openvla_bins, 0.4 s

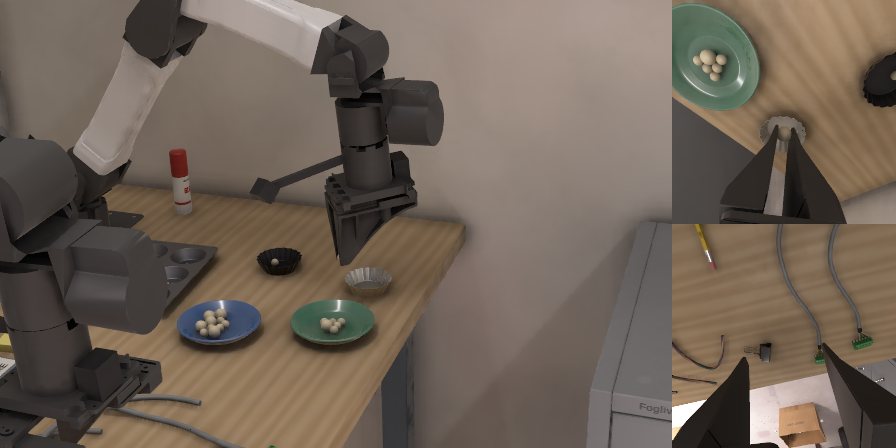R -242 193 908, 9 90 42, 41 -42 81, 75. L 8 37 1377, 12 89 44, -26 -40 88, 13. Camera 667, -4 -91 -42

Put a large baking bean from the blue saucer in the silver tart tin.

128 128 128 128 128 128 255 151 132 144 128 127 131 38
